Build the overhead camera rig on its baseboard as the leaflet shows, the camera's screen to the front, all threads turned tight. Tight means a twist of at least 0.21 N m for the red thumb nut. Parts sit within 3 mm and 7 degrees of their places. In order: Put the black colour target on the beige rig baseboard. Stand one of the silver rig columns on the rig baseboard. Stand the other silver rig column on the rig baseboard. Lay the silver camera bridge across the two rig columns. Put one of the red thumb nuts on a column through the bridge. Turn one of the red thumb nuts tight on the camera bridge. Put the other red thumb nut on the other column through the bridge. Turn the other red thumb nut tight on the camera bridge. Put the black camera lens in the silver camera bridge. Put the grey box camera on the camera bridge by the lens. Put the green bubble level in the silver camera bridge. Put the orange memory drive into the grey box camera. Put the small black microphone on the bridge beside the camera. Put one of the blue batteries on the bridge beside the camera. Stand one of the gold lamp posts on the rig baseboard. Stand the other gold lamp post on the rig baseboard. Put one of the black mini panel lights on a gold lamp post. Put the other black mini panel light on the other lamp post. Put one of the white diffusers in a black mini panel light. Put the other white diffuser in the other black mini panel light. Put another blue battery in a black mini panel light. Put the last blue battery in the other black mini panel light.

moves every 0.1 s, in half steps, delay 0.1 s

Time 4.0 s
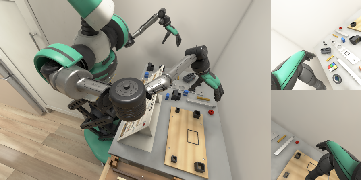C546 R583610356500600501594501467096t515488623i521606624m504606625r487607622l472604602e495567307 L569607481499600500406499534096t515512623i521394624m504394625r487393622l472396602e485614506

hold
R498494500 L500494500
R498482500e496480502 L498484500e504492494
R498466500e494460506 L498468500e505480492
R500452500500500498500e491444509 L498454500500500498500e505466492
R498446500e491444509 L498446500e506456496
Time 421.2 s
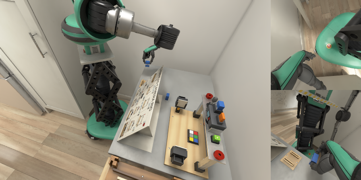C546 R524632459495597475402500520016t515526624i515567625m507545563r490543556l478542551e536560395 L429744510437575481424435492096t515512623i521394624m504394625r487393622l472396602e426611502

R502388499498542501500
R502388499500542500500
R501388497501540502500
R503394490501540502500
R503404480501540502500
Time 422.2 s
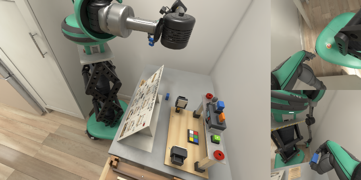C546 R526585444479597485442500582016t515525624i515567625m507545563r490543556l478542551e530539353 L429744510437575481424435492096t515512623i521394624m504394625r487393622l472396602e426611502

R514490387501536502500
R514498383499534503500
R514500383498534501500
R514500383498534501500
R514500383498534501500
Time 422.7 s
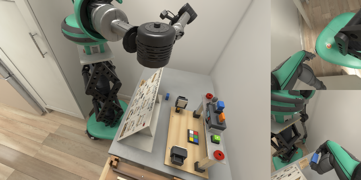C546 R530584417476597492468500595016t515525624i515567625m507545563r490543556l478542551e511539331 L429744510437575481424435492096t515512623i521394624m504394625r487393622l472396602e426611502

R516500382498534501500
R516500382498534501500
R516500382500534500500e401502468
R514500383500536500500e407504476
R513500385500538500500e415504486
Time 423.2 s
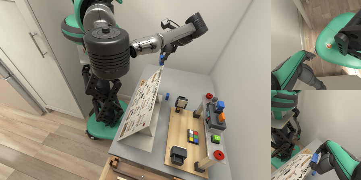C546 R534584385475597501502499600016t515525624i515567625m507545563r490543556l478542551e479538316 L429744510437575481424435492096t515512623i521394624m504394625r487393622l472396602e426611502

R513500385499538503500e424500491
R513500390499540503500e434500496
R513500401498538501500e446498500
R507500437497524499500
hold
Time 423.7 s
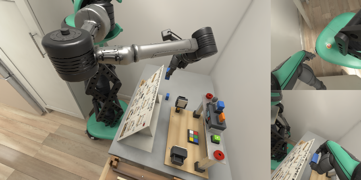C546 R537584361475596509533499595016t515525624i515567625m507545563r490543556l478542551e464538315 L429744510437576481424435492096t515512623i521394624m504394625r487393622l472396602e427611502

R502498499
hold
R502500495500502500500
R504500462500516500500
R507500424500530500500
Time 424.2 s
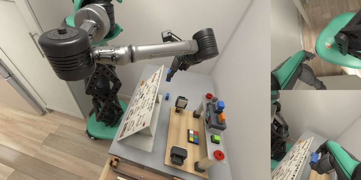C546 R537584359476597509535500594016t515525624i515567625m507545563r490543556l478542551e462538315 L429744510437575481424435492096t515512623i521394624m504394625r487393622l472396602e427611502

R510498404500538500500e465502503
R511500401500540500500e469506504
R511500403500540500500e475504503
R510500406500540500500e480498504
R510498406500540500500e486498501
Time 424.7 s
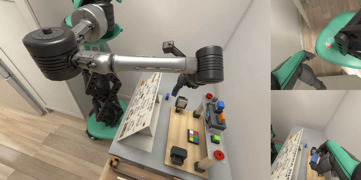C546 R540584335480597517564500577016t515525624i515567625m507545563r490543556l478542551e455538316 L429744510437575481424435492096t515512623i521394624m504394625r487393622l472396602e427611502

R510498404498540501500e490498502
R510498404498540501500e496498501
R510502406500540500500e498498501
R510506410500540500500
R510510417497540499500
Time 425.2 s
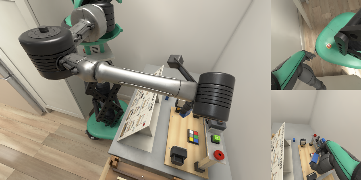C546 R543584311487596524587500549016t515525624i515567625m507545563r490543556l478542551e453538316 L429744510437575481424435492096t515512623i521394624m504394625r487393622l472396602e426611502

R508520428497540499500
R506530438498540501500e494508500
R504542449500540500500
R504552460499540498500
R502566473497540499500
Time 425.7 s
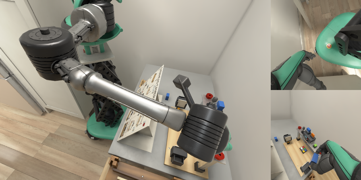C546 R546593293497596527599500512016t515525624i515567625m507545563r490543556l478542551e452539316 L429744510437575481424435492096t515512623i521394624m504394625r487393622l472396602e427611502

R500574485498540501500
R500584494500542500500e483506505
R499590498499540498500e486508503
R499592503497534499500
R500586504498526501500e514492497
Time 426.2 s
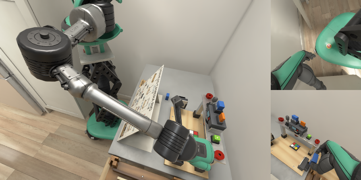C546 R546612291505596526598500480016t515525624i515567625m507545563r490543556l478542551e449540317 L429744510437575481424435492096t515512623i521394624m504394625r487393622l472396602e426611502

R501572504500516500500e522492496
R501552502499508498500e522496496
R500528500
R498510501498502501500
hold
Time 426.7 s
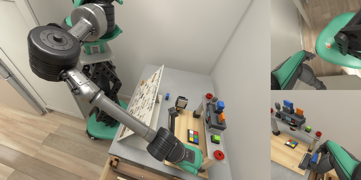C546 R546626291509596525595499470016t515525624i515567625m507545563r490543556l478542551e453539316 L429744510437575481424435492096t515512623i521394624m504394625r487393622l472396602e426611502

hold
hold
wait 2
R500506500502500499500
R502512499503502501500
R502514499
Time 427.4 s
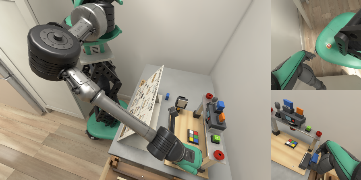C546 R546627291508596525595500469016t515525624i515567625m507545563r490543556l478542551e453539316 L429744510437575481424435492096t515512623i521394624m504394625r487393622l472396602e426611502

R502510499
R502510499
R500510500
R500508500
hold
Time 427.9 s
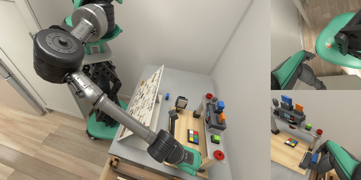C546 R546630291508596526595501468016t515525624i515567625m507545563r490543556l478542551e455541316 L429744510437575481424435492096t515512623i521394624m504394625r487393622l472396602e426611502

hold
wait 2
R498512501
R498526501
R500534500
R503532501
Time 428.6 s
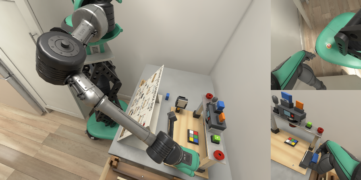C546 R546633291508596526595501468016t515525624i515567625m507545563r490543556l478542551e455543316 L429744510437575481424435492096t515512623i521394624m504394625r487393622l472396602e426611502

R502518506
R503504512
R503496514
R505494513
R502498506
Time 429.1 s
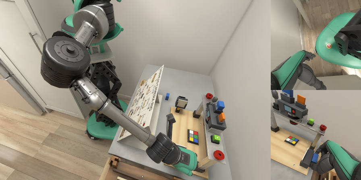C546 R547637292508596526595501468016t514526624i515567625m507545563r490543556l478542551e457544316 L429744510437575481424435492096t515512623i521394624m504394625r487393622l472396602e426611502

R499502498
R498504494
R497504493
R498502494
hold
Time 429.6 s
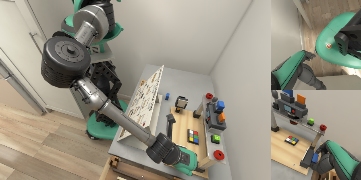C546 R547638292508596526595501468016t514526624i515567625m507545563r490543556l478542551e457545316 L429744510437575481424435492096t515512623i521394624m504394625r487393622l472396602e426611502

hold
hold
R500498500t501510498i502490498
R500496500t499500500i500499500
Rt500499500i500501500
Rt500498500i500501500
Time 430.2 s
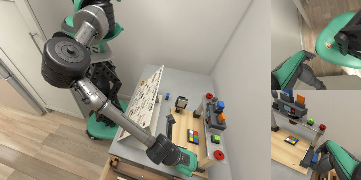C546 R546637291508596526595501468017t514525624i515567626m507545563r490543556l478542551e457545316 L429744510437575481424435492096t515512623i521394624m504394625r487393622l472396602e426611502

Rt500498500i500502500
Rt500498500i500502500
Rt501493500i500508500m500499504r500499504l500499503
Rt501490500i500512500m500499506
Ri500510500r500498507l501498506
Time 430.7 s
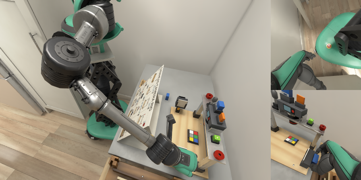C546 R547637291508596526595501468025t514519625i515574626m507544565r490542558l478541552e457545316 L429744510437575481424435492096t515512623i521394624m504394625r487393622l472396602e426611502

Rm500500506
Rm500500506r500500503l500500503
R500496500r500500502l500500502
R500484500r500500502l500500502e490500502
R500472500l501499502e487490501
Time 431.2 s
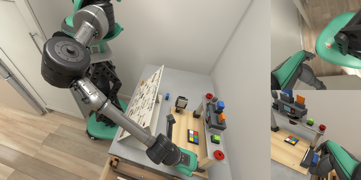C546 R547637291508596526595501468035t514512624i515581626m507544574r490541564l478540558e456545316 L429744510437575481424435492096t515512623i521394624m504394625r487393622l472396602e426611502

R500464500r500500502e489482500
R500464500r500499501e492478501
R500476500e494486500
Re498494501
hold
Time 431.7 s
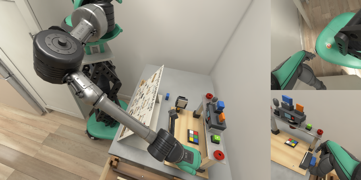C546 R547630291508596526595501468036t514512624i515581626m507544574r490540566l479539559e454541316 L429744510437575481424435492096t515512623i521394624m504394625r487393622l472396602e426611502

hold
hold
Re490518502
Re481534505
R498500501e478546509 Le503500501
Re478550511
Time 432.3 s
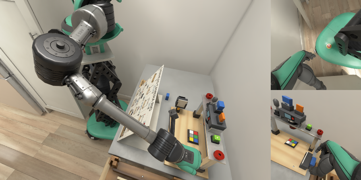C546 R547630291508596526595501469036t514512624i515581626m507544574r490540566l479539559e452544316 L429744510437575481424435492096t515512623i521394624m504394625r487393622l472396602e425611502

Re479552512
Re482558515
Re486564518 Le500500500
R500500500502500499500e490566523
Re495556521
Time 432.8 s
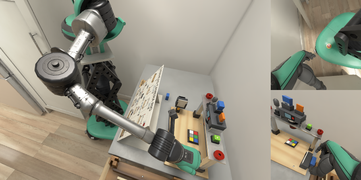C546 R547630291508596526595500469036t514512624i515581626m507544574r490540566l479539559e447558320 L429744510437575481424435492096t515512623i521394624m504394625r487393622l472396602e426611502

R500502500
hold
hold
hold
R500476500
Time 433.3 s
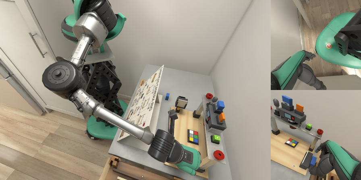C546 R547630291508596526595500469036t514512624i515581626m507544574r490540566l479539559e447566323 L429744510437575481424435492096t515512623i521394624m504394625r487393622l472396602e426611502

R500452500e490456487
R500422500e489424478
R501404504498496501500e490410480
R505394513496488501500e498410484
R510404524493478505500 Le500500500
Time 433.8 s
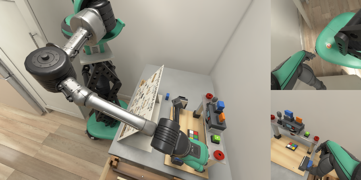C546 R547610292507597525596500472036t514512624i515581626m507544574r490540566l479539559e445548319 L429744510437576481424435492096t515512623i521394624m504394625r487393622l472396602e427611502

R514438531492468507500
R516476535490462508500
R514506535490460508500
R515522537490460506500
R515528537490462506500
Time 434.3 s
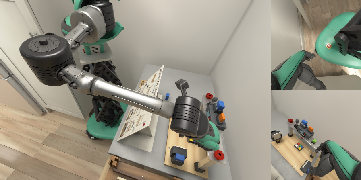C546 R549604300495598517600505500036t514512624i515581626m507544574r490540566l479539559e449544317 L429744510437575481424435492096t515512623i521394624m504394625r487393622l472396602e426611502

R515526537490462506500
R513526538490460506500
R512526536490460506500e533508496
R514524535489460504500
R514522535491460504500
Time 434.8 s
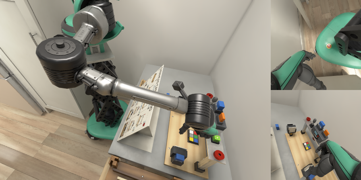C546 R553612309486599503592512536036t514512624i515581626m507544574r490540566l479539559e459545316 L429744510437575481424435492096t515512623i521394624m504394625r487393622l472396602e426611502

R512520536491460504500
R509520535493460503500
R511520534493460503500
R511520534493460503500e535506501
R511518534493460503500
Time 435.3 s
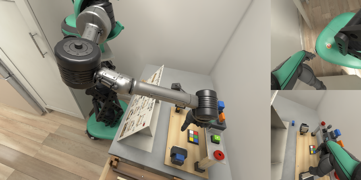C546 R555617317484598491576518563036t514512624i515581626m507544574r490540566l479539559e466544315 L429744510437575481424435492096t515512623i521394624m504394625r487393622l472396602e426611502

R511518532494460500500
R509518533494460502500
R509516533494460502500
R511514532496458501500
R511514532496458500500
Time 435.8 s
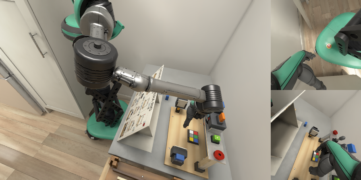C546 R558622326488597480545523586036t514512624i515581626m507544574r490540566l479539559e477544316 L429744510437575481424435492096t515512623i521394624m504394625r487393622l472396602e426611502

R511512532497460499500
R509512533498460501500
R508512531498458501500
R508512531498458501500
R508510531497460499500
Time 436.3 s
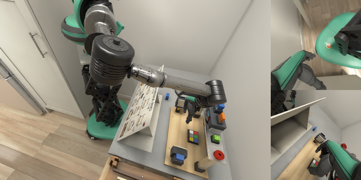C546 R561625334497597475511525596036t514512624i515581626m507544574r490540566l479539559e486543318 L429744510437575481424435492096t515512623i521394624m504394625r487393622l472396602e426611502

R509510533497460499500
R509508533498458501500
R508508531500458500500
R507508529500460500500
R508508531500460500500
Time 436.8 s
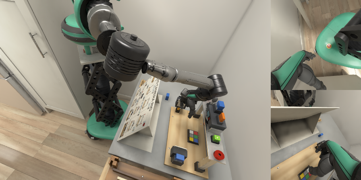C546 R563627342507596475476526593036t514512624i515581626m507544574r490540566l479539559e494542321 L429744510437575481424435492096t515512623i521394624m504394625r487393622l472396602e426611502

R508506531503458501500
R506506532503458501500
R506506532503460501500
R506504532503460501500
R506504532503460501500
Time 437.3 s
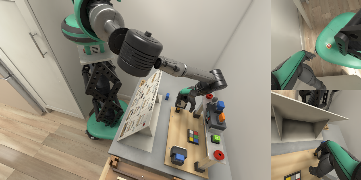C546 R565629349514597480447524581036t514512624i515581626m507544574r490540566l479539559e501542324 L429744510437575481424435492096t515512623i521394624m504394625r487393622l472396602e426611502

R505504530503462501500
R504502520502474499500
hold
R500500500
hold
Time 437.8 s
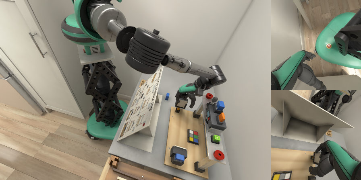C546 R566630354518597485430523567036t514512624i515581626m507544574r490540566l479539559e506542327 L429744510437575481424435492096t515512623i521394624m504394625r487393622l472396602e426611502

R501500502501498502500
R501500513501484502500
R503502525503470501500
R504502531505460502500
R504502533505458502500
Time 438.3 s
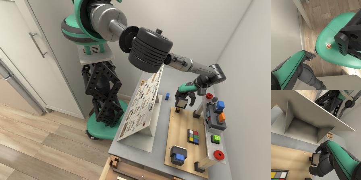C546 R566630359519598490419521554036t514512624i515581626m507544574r490540566l479539559e510542330 L429744510437575481424435492096t515512623i521394624m504394625r487393622l472396602e426611502

R504502531503460503500
R504502531504460505500
R504500531506460504500
R502500533506460504500
R502500532506460504500
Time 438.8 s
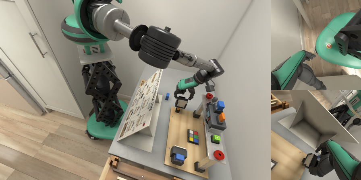C546 R567631367517598502404517522036t514512624i515581626m507544574r490540566l479539559e516542335 L429744510437575481424435492096t515512623i521394624m504394625r487393622l472396602e426611502

R502500532507458506500
R501498530507460506500
R499498530507460506500
R499496530507460506500
R499496530507460508500e524496527
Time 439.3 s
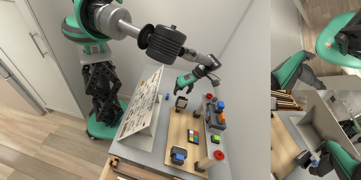C546 R567631375510599513401511488036t514512624i515581626m507544574r490540566l479539559e522543341 L429744510437575481424435492096t515512623i521394624m504394625r487393622l472396602e426611502

R497496531507460508500
R497496531507460508500
R496494529508460510500
R496494529508462510500
R496494529506462510500
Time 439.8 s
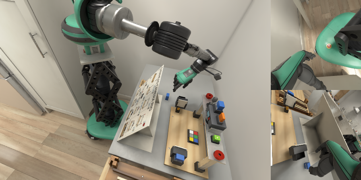C546 R566629383496598521411506455036t514512624i515581626m507544574r490540566l479539559e527543348 L429744510437575481424435492096t515512623i521394624m504394625r487393622l472396602e426611502

R496492529507462512500
R496492529507462512500
R494492528507462512500
R494490528508462514500
R493490526508462514500
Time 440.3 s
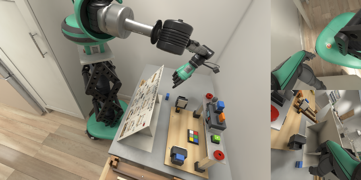C546 R564627390479595523429502430036t514512624i515581626m507544574r490540566l479539559e530544354 L429744510437575481424435492096t515512623i521394624m504394625r487393622l472396602e426611502

R493490526508462514500
R491494527508462514500
R492506529506462515500
R493524526506464515500
R494560522505470513500e514526552
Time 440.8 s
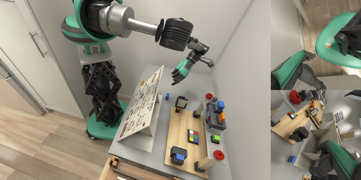C546 R561627397460590519456499410036t514512624i515581626m507544574r490540566l479539559e534545362 L429744510437575481424435492096t515512623i521394624m504394625r487393622l472396602e426611502

R495592515504478509500
R499604509501488504500
R501598502
R500578500
R499556498
